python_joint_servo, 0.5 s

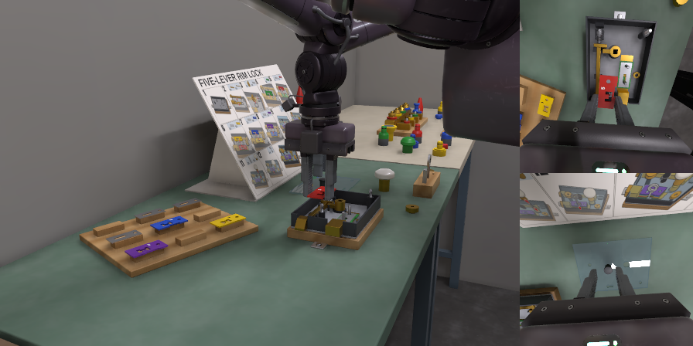R joints 96 19 -112 79 -71 9 -53, 538 -96 897, 0 0 -100, 38 -92 0, 34. L joints 107 35 -114 128 -71 2 112, 349 113 936, 0 1 -100, -93 -36 0, 29. Torso joints 746. Base. Camera -214 708 1208, 74 -61 -28, -64 -77 -2
right.servo_j([1.671, 0.338, -1.950, 1.377, -1.247, 0.154, -0.919])
right.gripper.move(0.034)
left.servo_j([1.868, 0.604, -1.983, 2.229, -1.241, 0.044, 1.951])
left.gripper.move(0.029)
torso.move(0.746)
base.move(0.000, 0.000, 0.000)

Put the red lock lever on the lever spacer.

left.servo_j([1.779, 0.454, -1.980, 2.229, -1.215, -0.048, 2.122])
left.gripper.move(0.000)
